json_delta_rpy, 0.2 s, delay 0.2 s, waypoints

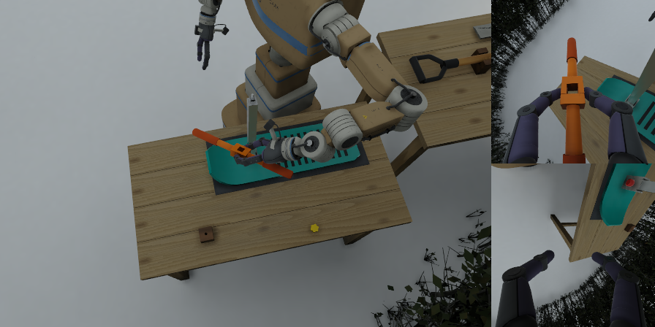R 345 -64 235, 43 36 -83, 13 88 45, 60, tips 0 -38 146, 0 38 147. L 443 423 443, 58 -56 -59, -82 -43 -38, 27, tips 0 22 145, 0 -22 146. Base. Camera 634 781 1379, -18 -32 -93, -86 50 -1

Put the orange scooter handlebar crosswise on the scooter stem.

{"right": {"position": {"x": -0.5, "y": -0.2, "z": 0.6}, "rotation": {"roll": 0.2, "pitch": 0.2, "yaw": 0.0}, "thumb": {"thumb_x": 0.0, "thumb_y": 0.4, "thumb_z": 0.0}, "index": {"index_x": 0.0, "index_y": 0.1, "index_z": -0.1}}, "left": {"position": {"x": -3.2, "y": -61.0, "z": 81.3}, "rotation": {"roll": -10.4, "pitch": 2.4, "yaw": -19.2}, "grip": 0.10, "thumb": {"thumb_x": 0.0, "thumb_y": -25.5, "thumb_z": -10.8}, "index": {"index_x": 0.0, "index_y": 36.1, "index_z": -18.0}}, "base": {"forward": -0.1, "left": 0.2, "turn_left": -0.1}}
